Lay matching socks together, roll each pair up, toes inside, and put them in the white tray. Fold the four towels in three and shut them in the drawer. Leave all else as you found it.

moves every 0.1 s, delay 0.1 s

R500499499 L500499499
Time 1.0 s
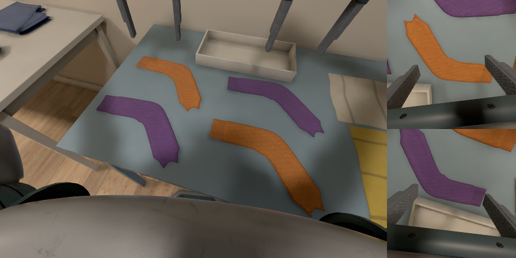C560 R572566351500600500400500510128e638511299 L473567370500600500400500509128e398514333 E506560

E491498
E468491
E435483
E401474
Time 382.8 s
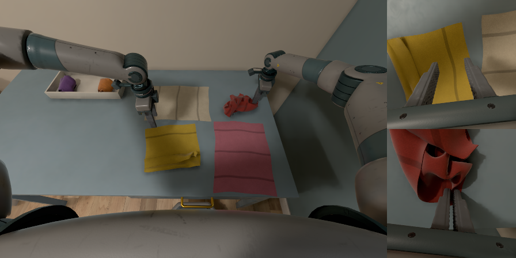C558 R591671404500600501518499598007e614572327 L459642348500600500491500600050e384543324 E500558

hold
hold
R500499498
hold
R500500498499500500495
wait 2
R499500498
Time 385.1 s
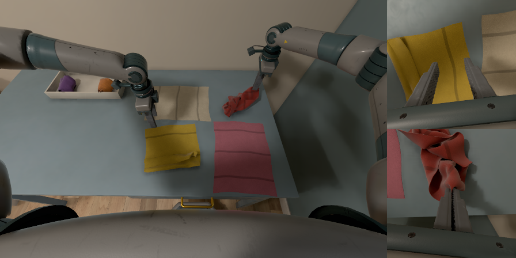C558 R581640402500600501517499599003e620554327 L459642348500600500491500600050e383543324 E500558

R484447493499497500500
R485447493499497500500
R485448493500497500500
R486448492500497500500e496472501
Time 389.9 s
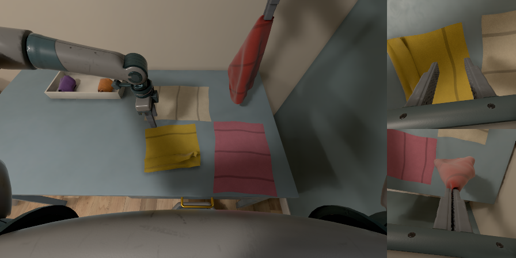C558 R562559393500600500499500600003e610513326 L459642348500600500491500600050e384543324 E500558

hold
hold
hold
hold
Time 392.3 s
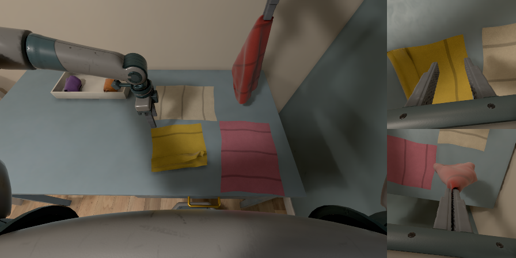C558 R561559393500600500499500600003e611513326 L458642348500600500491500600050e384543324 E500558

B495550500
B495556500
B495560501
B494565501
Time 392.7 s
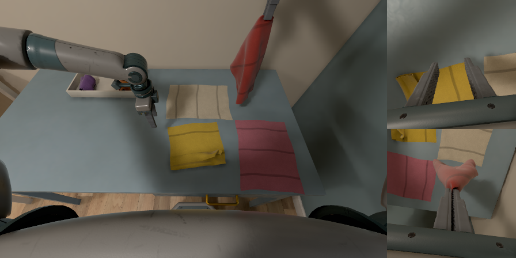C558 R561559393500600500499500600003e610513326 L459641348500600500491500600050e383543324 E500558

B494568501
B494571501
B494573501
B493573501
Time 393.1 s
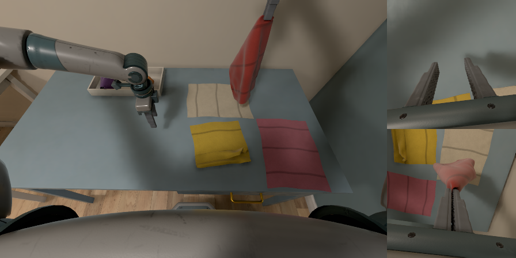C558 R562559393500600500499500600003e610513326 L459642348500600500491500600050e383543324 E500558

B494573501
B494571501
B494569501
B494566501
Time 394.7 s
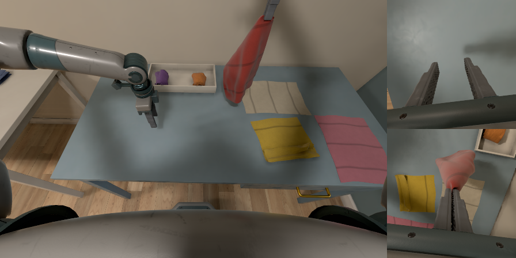C558 R562559393500600500499500600003e611513326 L459642348500600500491500600050e384543324 E500558

hold
hold
hold
hold
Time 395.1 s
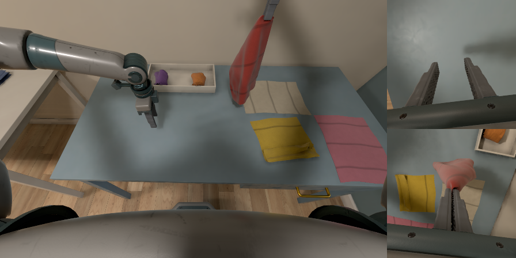C558 R562559393500600500499500600003e611513326 L459642348500600500491500600050e384543324 E500558

hold
hold
hold
R498499496500498500500 L502498501500500497500
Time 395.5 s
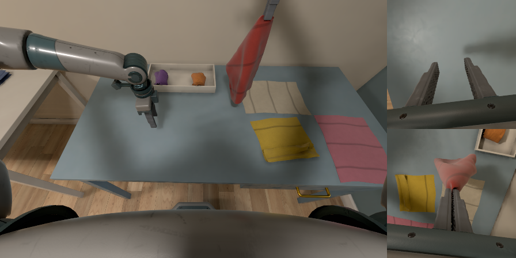C558 R562559393500600500499500600003e610513326 L459642348500600500491500600050e384543324 E500558

R496499494500496500500 L503496503500500493503
R493499492500494500500 L506494506501501487500
R490499490500492500500 L508492508501501482500
R489499488500491500500 L509491509501501479500
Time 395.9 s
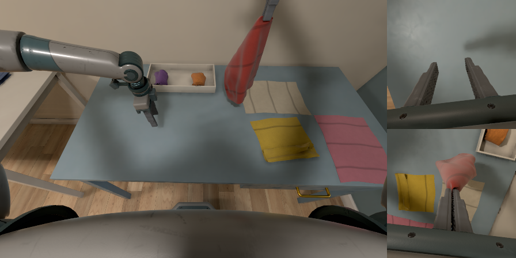C558 R560559392500600500494500600003e611513326 L460640350509600500492501600053e380544322 E500558

R488499487500490500500 L509490510501501478500
R488499487500490500500 L510489510501501479500
R489499488499490500500 L510489511501501479504
R489499488499490500500 L510488511501501478500
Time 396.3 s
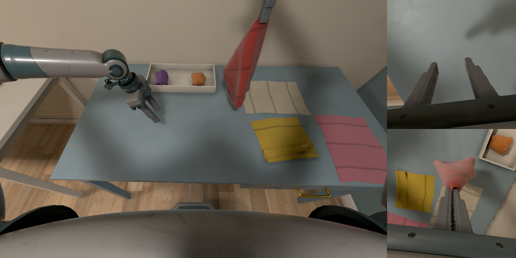C558 R556559388500600501483500599003e611513326 L464637353533595501493502600053e371548314 E500558

R489499488499490501500e497496500 L510489510501501478506
R489499488500491501500 L509488511501500478500
R489498487500491500500 L509488510501500478508
R489499487500490500500 L509487511501500478500e490521486
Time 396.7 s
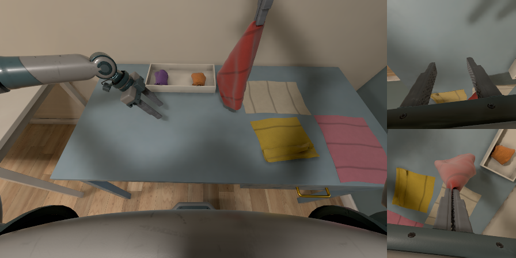C558 R553559384500600500472500596003e611512325 L467634357555584501495502600061e365555307 E500558

R489499488500490500500 L509487511501501479500e492524487
R489499488500490501500 L509486511502501479500e495528488
R490499488500490501500 L509487510501501479503e497531489
R490499488500490500500 L508486510501501478500e499531490
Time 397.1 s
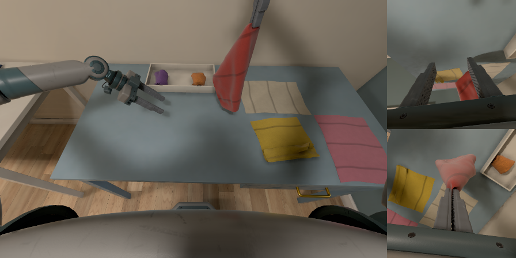C558 R549559381500600500461500592002e611512325 L469630361573568501497502600064e361562303 E500558

R490500487500490500500 L508486510501500478500e502533492
R489499488499490500500 L508485511501500478500
R489499487499490500500 L508485511501500478503
R489499488500490500500 L508485511501501478500
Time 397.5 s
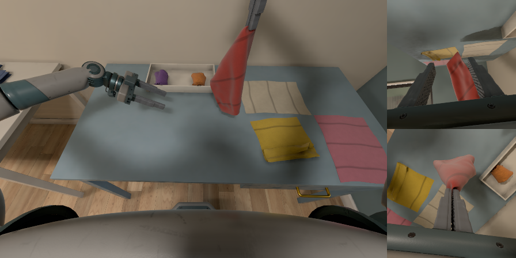C558 R545559377500600500451500587002e611512326 L472625365588548501498502600067e361572299 E500558

R489500488500491500500 L507485510501501478500
R489499488500490500500 L506485510501501478500e517544495
R490499488500491500500 L506485509501500479503e520546495
R492499489500492500500 L505487508501500482500e520542496
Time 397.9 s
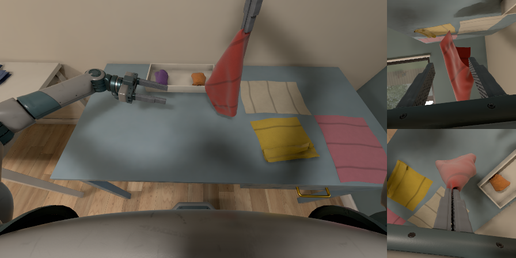C558 R541559373500600500442500581002e609512326 L474621369597525500500501600070e365585297 E500558

R494499491500494501500 L504490506501500486500e518533498
R497499494500496501500 L503493503501500491500
hold
R500499498500499500500
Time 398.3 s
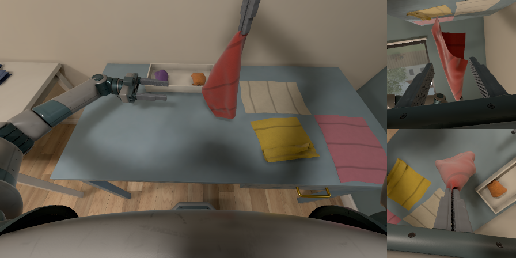C558 R539559371500600500436500577002e609512326 L475618371600510500500500600070e370596296 E500558

hold
hold
hold
hold
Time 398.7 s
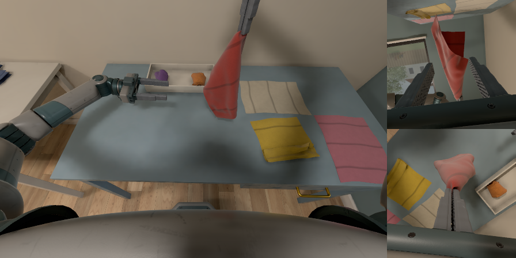C558 R539559371500600500436500577002e609512326 L475618371600509500500500600070e370597296 E500558

hold
R502500498
L501499499
hold
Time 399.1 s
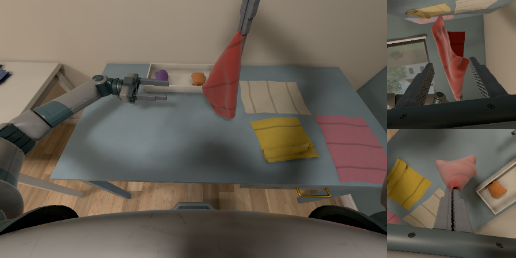C558 R539559371500600500436500577002e609512326 L475618371600509500500500600070e370597296 E500558

hold
R501499499
hold
hold
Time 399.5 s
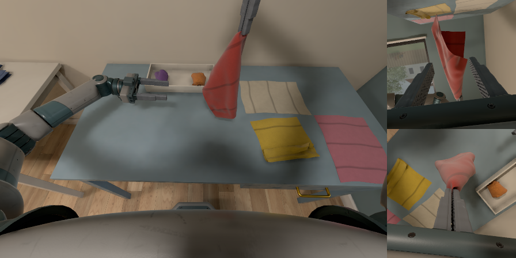C558 R539559371500600500436500577002e609512326 L475618371600509500500500600070e370597296 E500558

hold
hold
hold
hold
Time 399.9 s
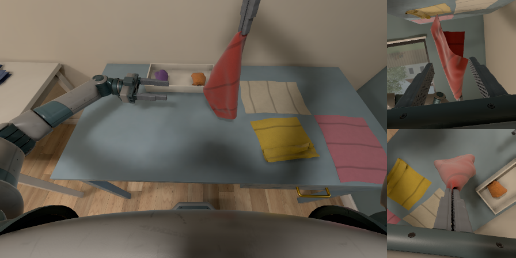C558 R539559371500600500436500577002e609512326 L475618371600509500500500600070e370597296 E500558

hold
hold
hold
hold
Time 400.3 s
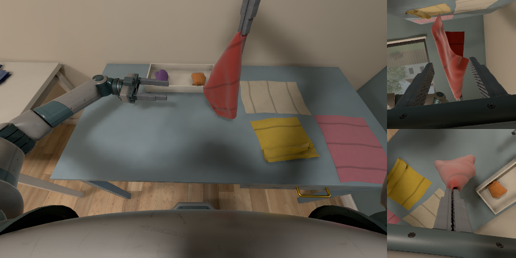C558 R539559371500600500436500577002e609512326 L475618371600509500500500600070e370597296 E500558

hold
hold
hold
hold
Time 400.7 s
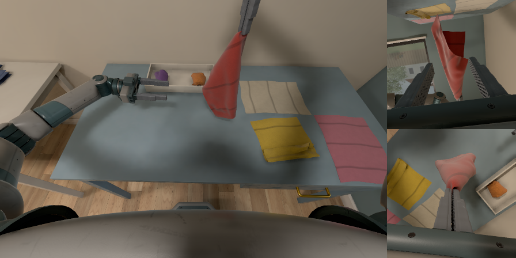C558 R539559371500600500436500577002e609512326 L475618371600509500500500600070e370597296 E500558

hold
hold
hold
hold
hold
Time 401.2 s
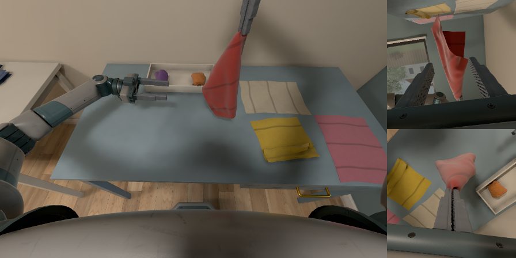C558 R539559371500600500436500577002e609512326 L475618371600509500500500600070e370597296 E500558

hold
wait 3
R501499498500499500500
R501499499500497500500
R501499499500493500500 L502498498500501500500e506505503
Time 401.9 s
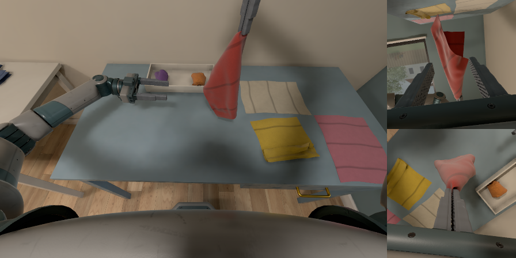C558 R539559371500600500436500577002e609512326 L475618371600509500500500600070e370597296 E500558

R502499499500488500500 L502497498500502500500e508507504
R502499499500484500500e499496499 L503497499500503500500e511508506
R502499500500482500500e499491497 L502497499500504500500e511508507
R502499500500481500500 L503497499500504500500e512507507
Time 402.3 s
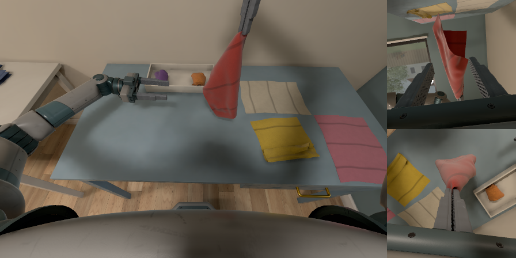C558 R539559371500600500427500569002e609512326 L475617371600509498502500600070e372598296 E500558

R501499499500480500500 L503497498500504500500e512507507
R501499499500480500500 L503497498500504500500e512507507
R502499500500480500500 L503497499500504500500e512507507
R502499500500481500500 L503497499500504500500e512506508
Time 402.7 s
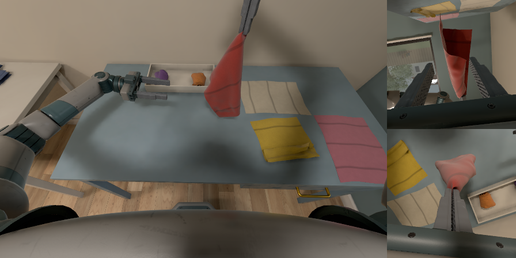C558 R540559372500600500412501548002e609510326 L476617371599509493507500600070e375601298 E500558

R502499500500481500500 L503497499500504500500e513506508
R501499499500480500500 L502497499500504500500e512505508
R501499499500480500500 L503497498500504500500e512504508
R502499499500480500500 L502497499500504500500
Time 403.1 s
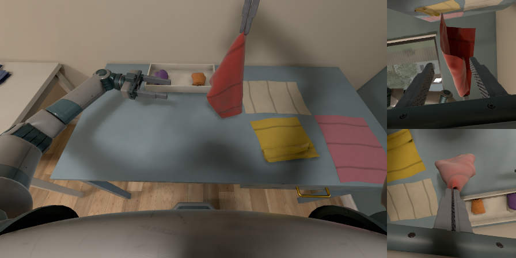C558 R540559372500600500405500530002e609511326 L477616371599508489511500599070e378603300 E500558

R502499500500481500500e499498500 L502496499500504500500
R502499500500481500500e499492497 L503497499500504500500
R501499500501480500500 L503497499500504500500
R501499499501480500500 L503497498501504500500
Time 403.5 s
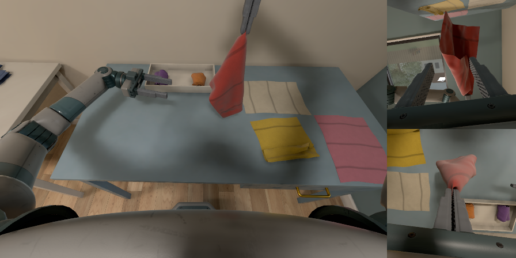C558 R540559372500600499400500508002e609511326 L477615371598508484516501599070e380603302 E500558

R501499500500480501500 L502497499501503501500
R502499500500481500500 L502497499500503501500
R502499500500481500500 L503497499500504500500
R502499499500480500500 L503496498500504500500
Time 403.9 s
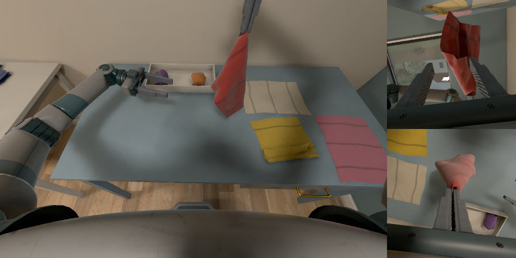C558 R541559373500600500401500485002e609511326 L478615371598509480520500598070e382602304 E500558

R501500499500480500500 L503496498500504500500
R502500500500480500500e498503502 L502496499500504500500
R501499500500481500500 L502497499500504500500
R501498500500481500500 L502497499500504500500
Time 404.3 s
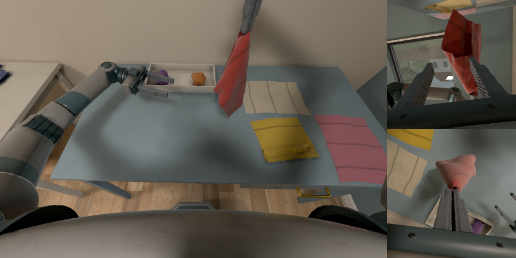C558 R541559373500600500407500462002e609512326 L479614371597509476524500597070e385601307 E500558

R501499499500480500500 L502497498500504500500
R501499499500481500500 L502497498500503500500
R501499499500483500500 L502497499500503500500
R501499499500487500500
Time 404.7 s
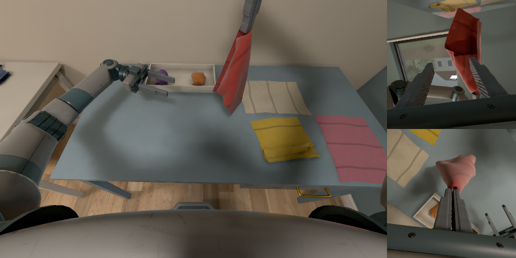C558 R541559373500600500418500443002e609513327 L479613371595508471529500596070e387600309 E500558

hold
R501499499500496500500 L501499498
hold
hold
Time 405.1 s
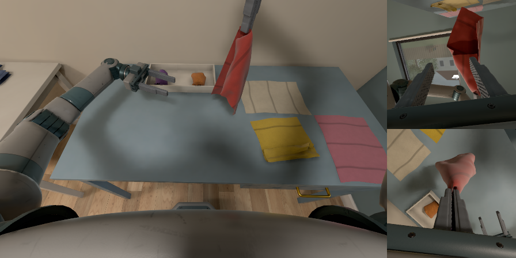C558 R541559373500600500425500434002e609513327 L479613371595508470530500595070e388600310 E500558

hold
hold
hold
hold
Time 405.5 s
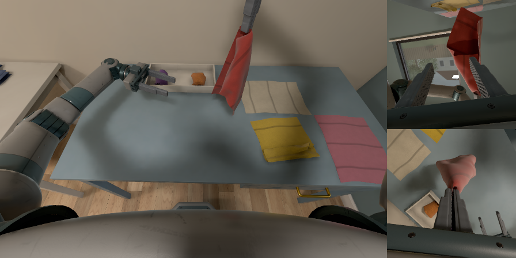C558 R541559373500600500426500433002e609513327 L480613371595508470530500595070e388600310 E500558

hold
hold
hold
hold
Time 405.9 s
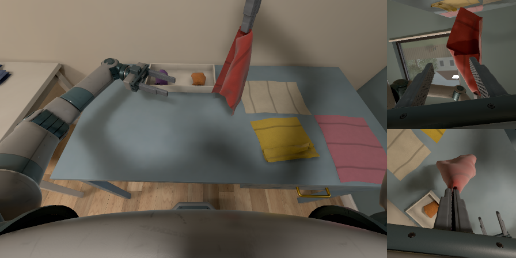C558 R541559373500600500426500433002e609514327 L480613371595508470530500595070e388600310 E500558

hold
hold
hold
hold
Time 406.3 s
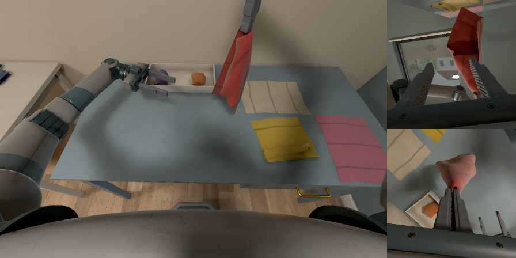C558 R541559373500600500426500433002e609514327 L480613371595508470530500595070e388600310 E500558

hold
hold
hold
hold
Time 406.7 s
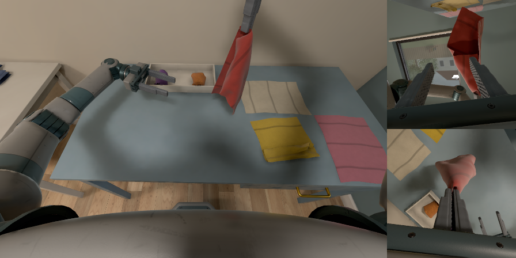C558 R541559373500600500426500433002e609514327 L480613371595508470530500595070e388600310 E500558

hold
hold
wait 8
L508502502500500500497
L518507506501499500500
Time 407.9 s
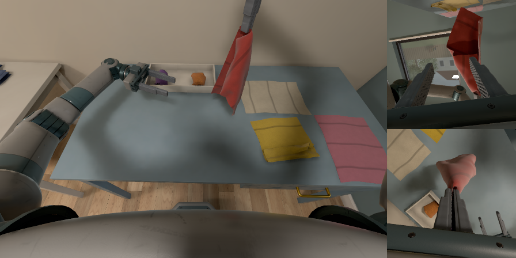C558 R541559373500600500426500433002e609514327 L480613371595508470530500595070e388600310 E500558

L531513511501498500494
L541517514501497500488e532506515
L547520517500496501500
L549520517500496501494
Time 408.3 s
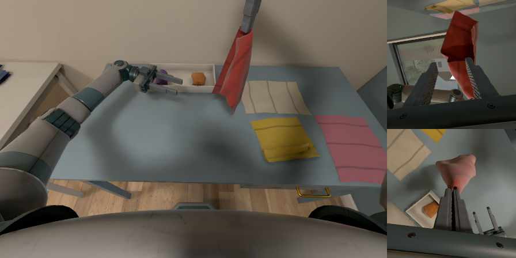C558 R541559373500600500426500433002e609514327 L492618376596508472528500596055e398603315 E500558

L549521518500495501500
L548521517501495500497
L541518515
L532514511500497500500
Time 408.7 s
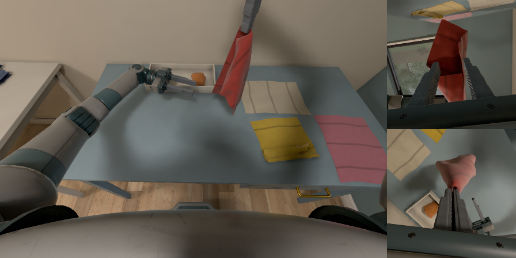C558 R541559373500600500426500433002e609514327 L506625381597508476524500597046e408605318 E500558

L520508506
L509503502500498501500
R499499498 L502500500
hold
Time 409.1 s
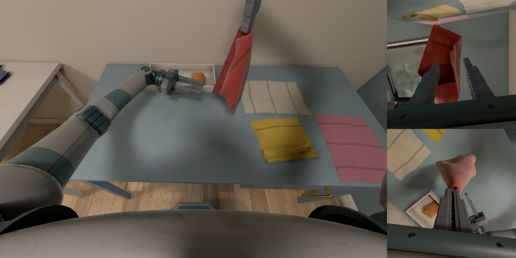C558 R541559373500600500426500433002e609514327 L512628384597509478522500598046e415607320 E500558

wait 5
L499499498
hold
hold
hold
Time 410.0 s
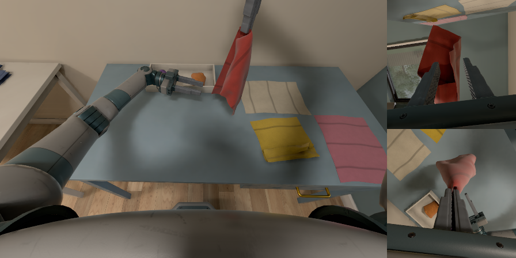C558 R541559373500600500426500433002e609514327 L512628384597509479521500598046e415607320 E500558

L508499497e507498504
L518501495500500499497e511499504
L532502492e519503504
L541503490e524506503
L541504490e525506502
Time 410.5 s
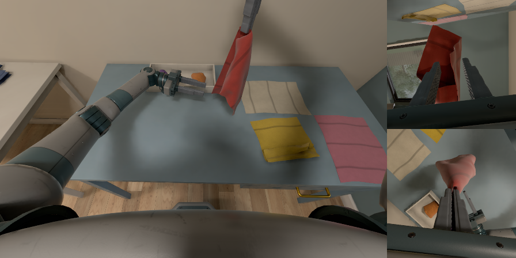C558 R541559373500600500426500433002e609514327 L517628383597508479521500598043e417607320 E500558

L534503492
L520501495
L509500497
hold
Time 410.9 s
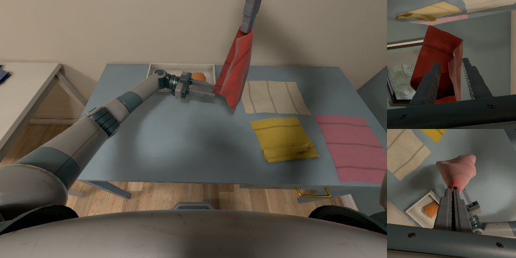C558 R541559373500600500426500433002e609514327 L529630381597508479522500598043e423609321 E500558

hold
hold
hold
L500498499500500500481
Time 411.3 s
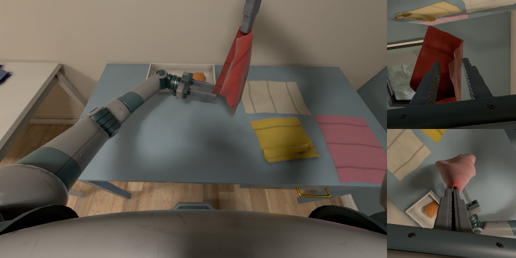C558 R541559373500600500426500433002e609514327 L529630381597508479521500598043e424609321 E500558

hold
hold
L499499498
L499499498500500500486
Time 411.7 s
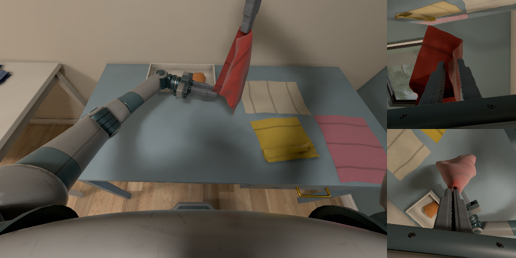C558 R541559373500600500426500433002e609514327 L529630381597508479521500598024e424609321 E500558

hold
hold
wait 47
L500499499500500500495
L500499499500500500495
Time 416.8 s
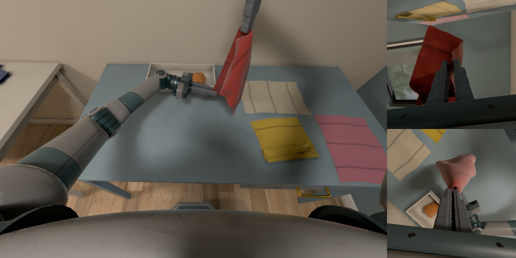C558 R541559373500600500426500433002e609514327 L529630381597508479521500598008e424609321 E500558

hold
hold
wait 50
R500494493 L500493499504501501500
R501489487501499500500 L501486500507502502500
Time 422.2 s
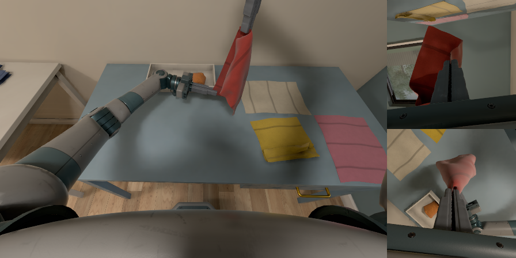C558 R541559373500600500426500433002e609514327 L529630381597508479521500598002e424609321 E500558

R503482478 L503476502512504503500
R504479471500498500500 L505470502516505504500
R504480467 L506466503519506504500
R504483466499498500500e511490489 L506467503520506505500
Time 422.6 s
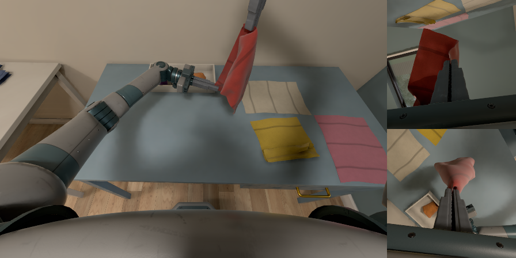C558 R542554366500600501427501432002e612511324 L531622382596515476526487596002e423605323 E500558

R504487465499498500500 L507468504520507505500
R504490465500497500500 L507470504520507505500e507468518
R504494465 L508473504519507505500e509468517
R504497465500498500500 L508475504519506505500
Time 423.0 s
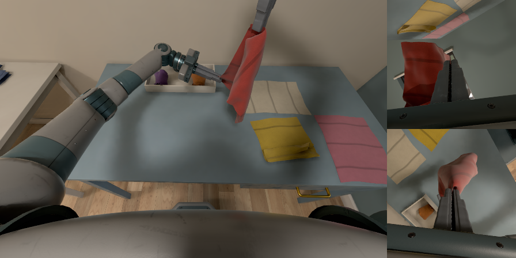C558 R544550355500600501428501430002e616508320 L533612383593526473535468588002e424596329 E500558

R504501466499498500500 L509478504520506505500
R504506465499498500500 L510479504520507505500
R504512465499498500500 L510480504520507505500
R504518464499498500500 L511481504520507505500
